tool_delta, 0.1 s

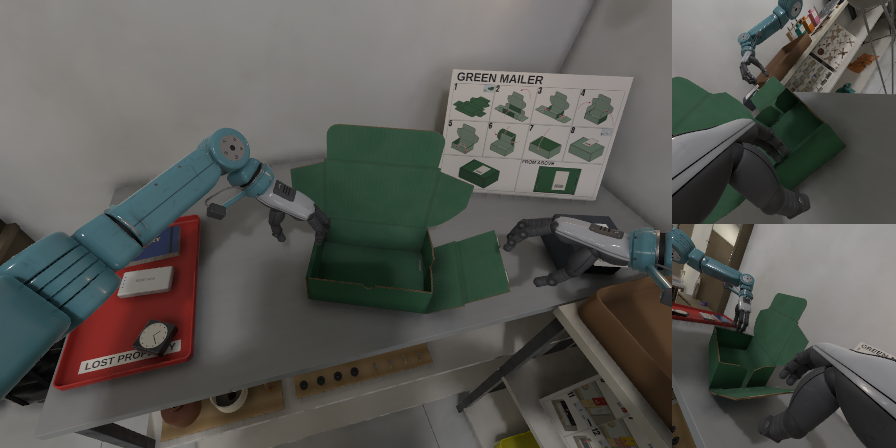R 333 457 324, -48 88 7, -55 -36 76, 59, tips 15 10 125, 21 84 125, 4 84 125. L -73 497 414, 4 100 2, -100 4 7, 59, tips 15 -9 125, 21 -84 125, 4 -83 125. Base. Head 0 48. Camera 1411, 0 74 67, 100 0 0

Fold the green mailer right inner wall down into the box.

R474472515496504505499t500500500i500500500m500501500 L502503513496502500504t500500500i500500500m499493503
